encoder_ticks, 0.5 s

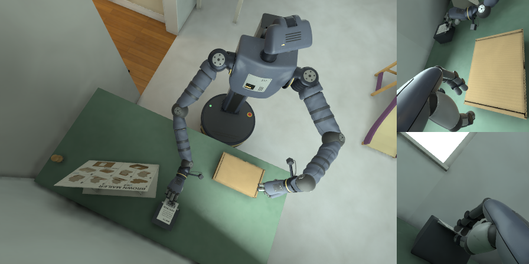R joints 59 29 -82 53 -55 -48 132, 809 -296 865, 87 -18 -47, 46 -10 88, 2, tips 15 36 125, 24 52 126, 6 53 125, -10 40 66, -21 39 59. L joints 80 38 -67 78 92 -76 -26, 616 160 973, -4 8 -100, -44 89 8, 40, tips 15 -19 124, 24 -75 125, 6 -74 125, -10 -40 66, -21 -39 59. Torso joints 637. Base. Camera 719 -230 1981, -29 -1 -96, -22 97 5
2714,2383,1111,2651,1425,1499,3549,2,15,36,125,24,52,126,6,53,125,-10,40,66,-21,39,59,2956,2477,1288,2937,3099,1187,1749,40,15,-19,124,24,-75,125,6,-74,125,-10,-40,66,-21,-39,59,637,0,0,2048

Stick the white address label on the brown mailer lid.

2714,2382,1111,2648,1424,1500,3551,0,17,52,119,21,44,122,5,45,121,-10,40,63,-21,39,56,2957,2476,1288,2936,3099,1187,1749,40,15,-19,124,24,-75,126,6,-74,125,-10,-40,67,-21,-39,60,637,0,0,2048
